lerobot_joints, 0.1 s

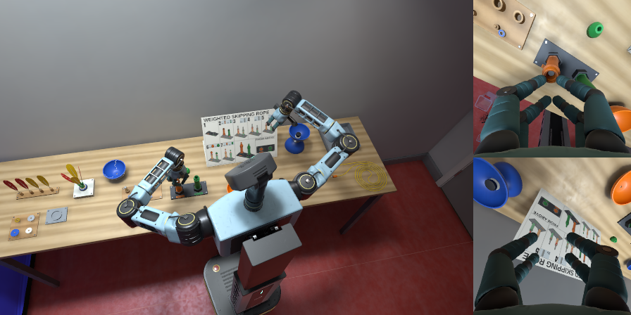R joints 99 75 -86 105 -87 86 97, 492 -346 322, 24 10 -97, -39 92 0, 42, tips 19 -29 131, 19 29 131, -19 29 131, -19 -29 131. L joints 63 48 -72 107 -108 94 -17, 448 194 152, -2 3 -100, 31 -95 -3, 14, tips 19 13 130, 19 -16 131, -19 -8 130, -19 8 130. Torso joints 768. Base. Camera -336 275 1541, 49 -25 -84, -39 -92 4
{"right_j1.pos": 98.8, "right_j2.pos": 75.4, "right_j3.pos": -86.0, "right_j4.pos": 105.4, "right_j5.pos": -86.8, "right_j6.pos": 86.4, "right_j7.pos": 97.5, "right_grip.pos": 38, "right_thumb_x.pos": 18.9, "right_thumb_y.pos": -28.9, "right_thumb_z.pos": 131.3, "right_index_x.pos": 18.6, "right_index_y.pos": 29.2, "right_index_z.pos": 130.9, "right_middle_x.pos": -18.6, "right_middle_y.pos": 28.9, "right_middle_z.pos": 130.7, "right_ring_x.pos": -18.6, "right_ring_y.pos": -29.3, "right_ring_z.pos": 130.6, "left_j1.pos": 62.7, "left_j2.pos": 48.2, "left_j3.pos": -72.2, "left_j4.pos": 106.6, "left_j5.pos": -108.1, "left_j6.pos": 94.0, "left_j7.pos": -16.7, "left_grip.pos": 12, "left_thumb_x.pos": 18.6, "left_thumb_y.pos": 13.4, "left_thumb_z.pos": 130.2, "left_index_x.pos": 18.6, "left_index_y.pos": -16.3, "left_index_z.pos": 130.8, "left_middle_x.pos": -18.6, "left_middle_y.pos": -8.4, "left_middle_z.pos": 130.1, "left_ring_x.pos": -18.6, "left_ring_y.pos": 8.3, "left_ring_z.pos": 130.3, "t1.pos": 767.8, "forward.pos": 0.0, "left.pos": 0.0, "turn_left.pos": 0.0}

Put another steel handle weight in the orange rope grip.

{"right_j1.pos": 98.8, "right_j2.pos": 75.4, "right_j3.pos": -86.0, "right_j4.pos": 105.4, "right_j5.pos": -86.8, "right_j6.pos": 86.4, "right_j7.pos": 97.5, "right_grip.pos": 37, "right_thumb_x.pos": 18.9, "right_thumb_y.pos": -28.9, "right_thumb_z.pos": 131.3, "right_index_x.pos": 18.6, "right_index_y.pos": 29.0, "right_index_z.pos": 130.8, "right_middle_x.pos": -18.6, "right_middle_y.pos": 28.7, "right_middle_z.pos": 130.7, "right_ring_x.pos": -18.6, "right_ring_y.pos": -29.3, "right_ring_z.pos": 130.6, "left_j1.pos": 62.7, "left_j2.pos": 48.2, "left_j3.pos": -72.1, "left_j4.pos": 106.6, "left_j5.pos": -108.1, "left_j6.pos": 94.0, "left_j7.pos": -16.7, "left_grip.pos": 24, "left_thumb_x.pos": 18.6, "left_thumb_y.pos": 20.3, "left_thumb_z.pos": 130.8, "left_index_x.pos": 18.6, "left_index_y.pos": -21.6, "left_index_z.pos": 130.9, "left_middle_x.pos": -18.6, "left_middle_y.pos": -19.3, "left_middle_z.pos": 131.2, "left_ring_x.pos": -18.6, "left_ring_y.pos": 18.3, "left_ring_z.pos": 130.9, "t1.pos": 767.8, "forward.pos": 0.0, "left.pos": 0.1, "turn_left.pos": 0.0}
